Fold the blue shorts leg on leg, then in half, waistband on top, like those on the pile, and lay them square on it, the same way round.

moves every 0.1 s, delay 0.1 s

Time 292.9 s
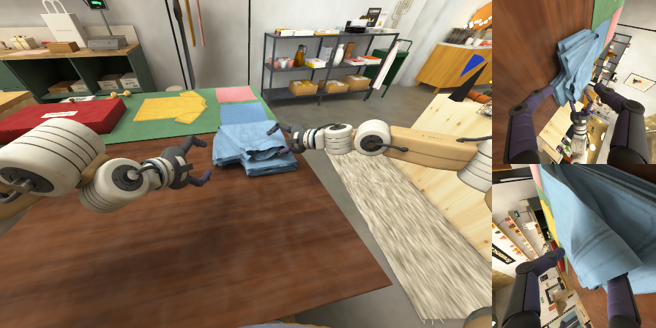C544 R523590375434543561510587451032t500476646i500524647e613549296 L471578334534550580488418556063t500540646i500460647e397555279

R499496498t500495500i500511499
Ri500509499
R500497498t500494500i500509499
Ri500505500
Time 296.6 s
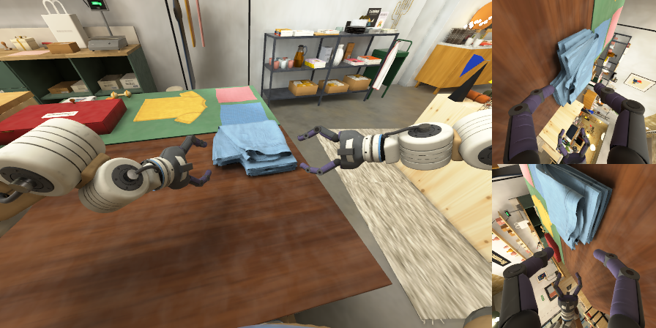C544 R541576340433551555512580441064t500460646i500539646e633540271 L471577334534550580488418556063t500540646i500460647e397555279

R487499516492507495500e478489534 Le499501500
R485498518492507495500
R484498519491508495500
R483499519491508495500
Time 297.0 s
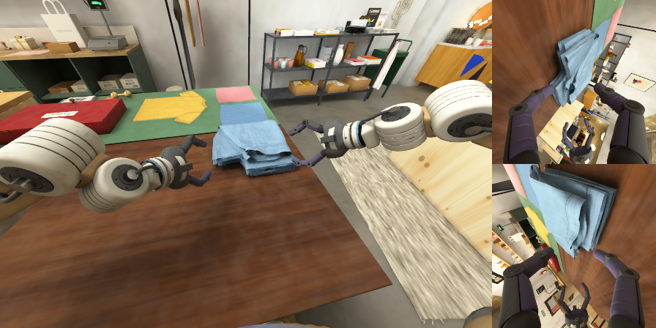C544 R536576348442561554511572431064t500460646i500539646e625536285 L471577334534550580488418556063t500540646i500460647e397555279

R481499520491508494500
R480499521490509494500
R479499521489509494500
R478499521490509494500
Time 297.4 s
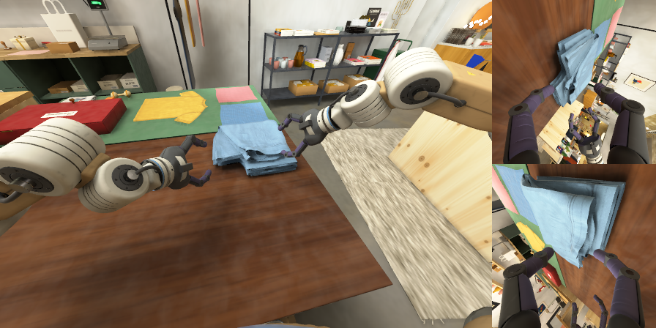C544 R528577357453573550507560420064t500460646i500539646e609530299 L471577334534550580488418556063t500540646i500460647e397555279

R478500521492508494500
R478500521494506495500
R476500520
R476500520500501499500
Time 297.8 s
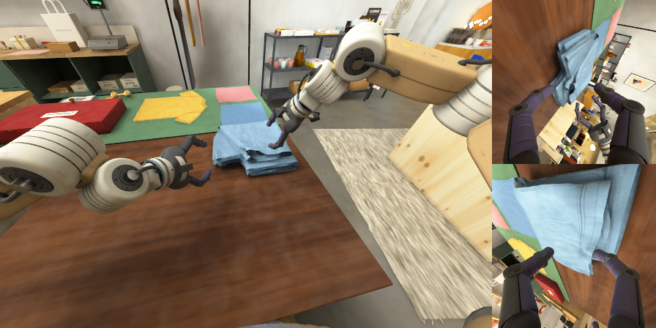C544 R519578367465583544502547412064t500460646i500539646e589524308 L471577334534550580488418556063t500540646i500460647e397555279

R476501519
R479501516
R481501514
R485502512
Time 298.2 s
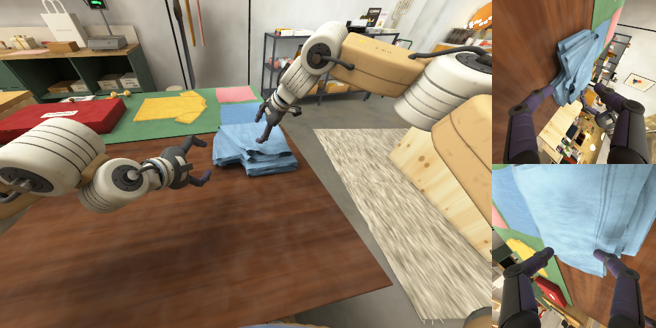C544 R509579376466583543502547412064t500460646i500539646e574524310 L471577334534550580488418556063t500540646i500460647e397555279

R490506510
R493509507
R495512505
R497513504
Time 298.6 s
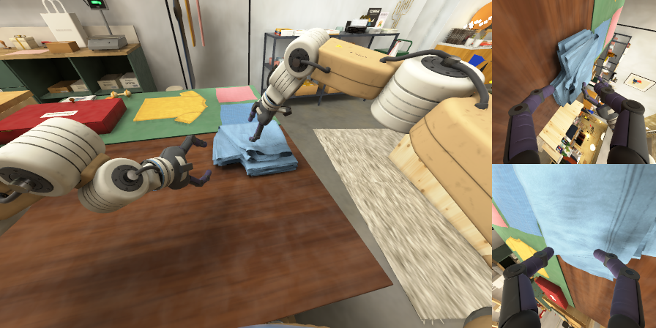C544 R504582381466583544502547412064t500460646i500539646e566525311 L471577334534550580488418556063t500540646i500460647e397555279

R499508502
hold
hold
hold
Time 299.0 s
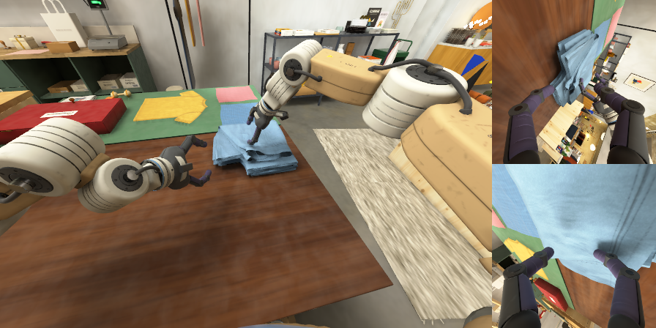C544 R503586382466583544502547412064t500460646i500539646e564527311 L471577334534550580488418556063t500540646i500460647e397555279

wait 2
R501499497
hold
R501499498
hold
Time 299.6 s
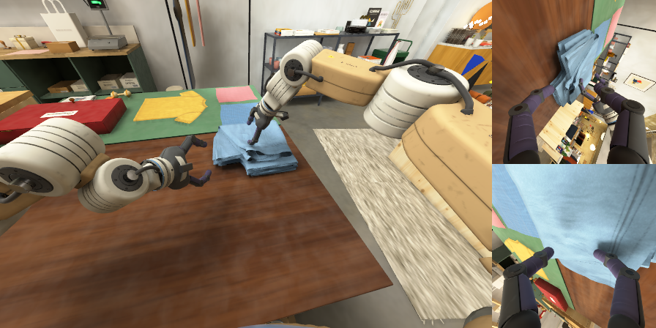C544 R504586382466583544502547412064t500460646i500539646e564527311 L471577334534550580488418556063t500540646i500460647e397555279

hold
hold
R500501497500501501500
R499503496
R499503496
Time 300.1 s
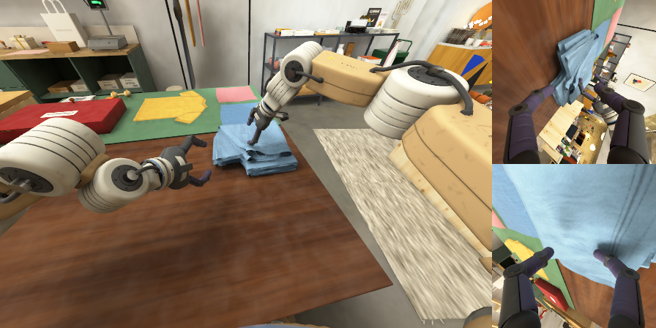C544 R503587382466583544501547412064t500460646i500539646e565528311 L471577334534550580488418556063t500540646i500460647e397555279

R499502496
R499502495
R500502495
R500502494499501500500
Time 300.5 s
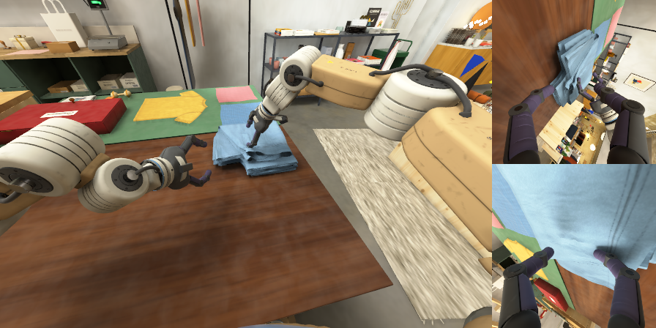C544 R503588381465583544501547412064t500460646i500539646e566529312 L471577334534550580488418556063t500540646i500460647e397555279

R500501493
R500501493500500500500
R500501493
R500500493
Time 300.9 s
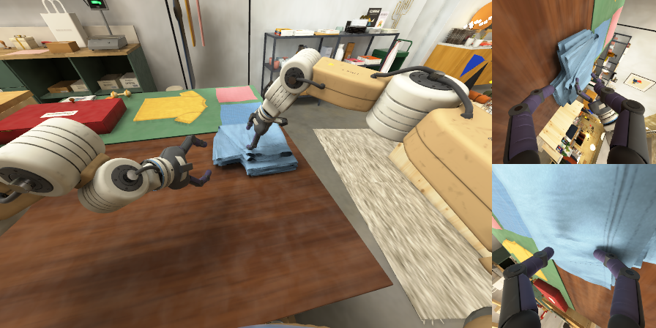C544 R503589379466583544500547412064t500460646i500539646e567530312 L471577334534550580488418556063t500540646i500460647e397555279

R500499493
R501499493
R501500493
R500500493
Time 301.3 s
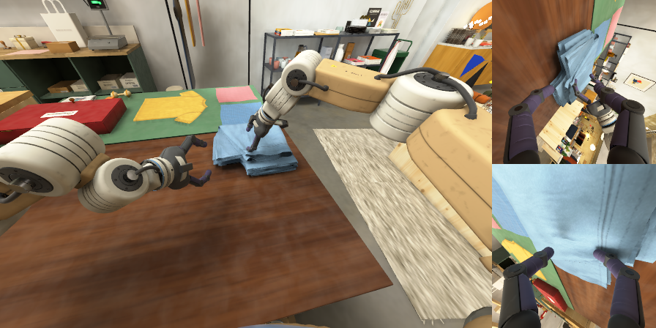C544 R503590376466583544500547412063t500460646i500539646e569530312 L471577334534550580488418556063t500540646i500460647e397555279

R500499493
R500499493i500501501
R501499494i500502501
R501499493
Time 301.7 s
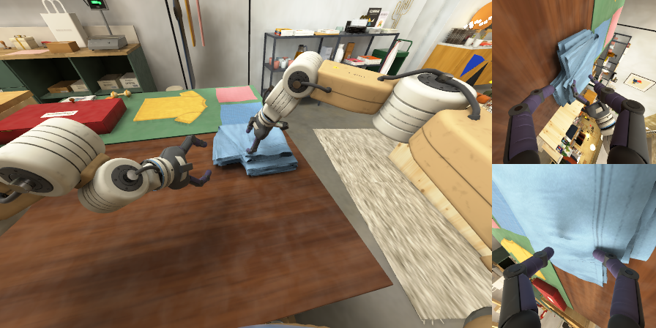C544 R502590374466583544500547412062t500460646i500538647e570530312 L471577334534550580488418556063t500540646i500460647e397555279

R500499493
R500500493
R500500493i500503500
R500499493
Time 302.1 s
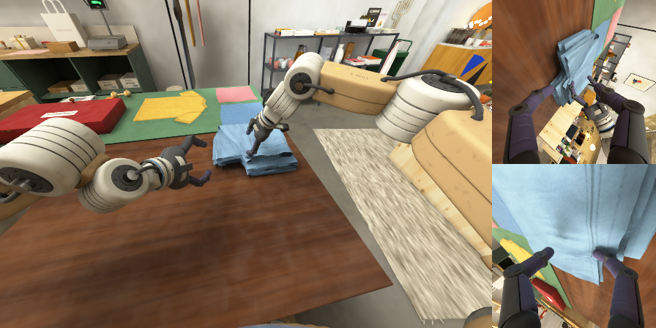C544 R502590371466583544500547412063t500459646i500539647e572531312 L471577334534550580488418556063t500540646i500460647e397555279

R500499494
R500499493
R500499493
R500499493i500503499
